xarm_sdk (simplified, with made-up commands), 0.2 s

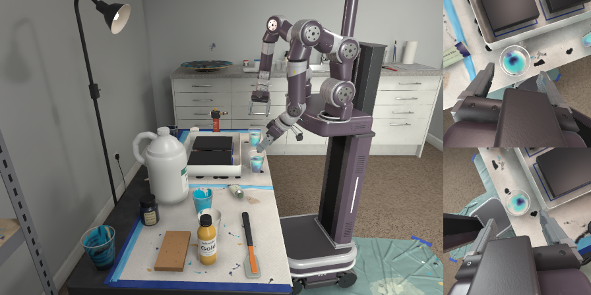R 258 -239 165, 27 52 -81, 89 -45 1, 86. L 326 122 134, 43 -36 -83, -66 -75 -1, 86. Base. Camera 682 1255 648, -13 -90 -41, -99 15 -2
right.set_servo_cartesian([258.0, -239.4, 164.6, 179.2, -35.9, 63.5])
right.set_gripper_position(775)
left.set_servo_cartesian([325.9, 122.0, 134.4, -179.2, -34.1, -41.6])
left.set_gripper_position(780)
base.move(0.0, 0.0, 0.0)

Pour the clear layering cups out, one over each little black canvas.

right.set_servo_cartesian([258.3, -239.9, 164.9, 179.2, -35.9, 63.5])
left.set_servo_cartesian([325.7, 122.1, 134.5, -179.2, -34.1, -41.6])
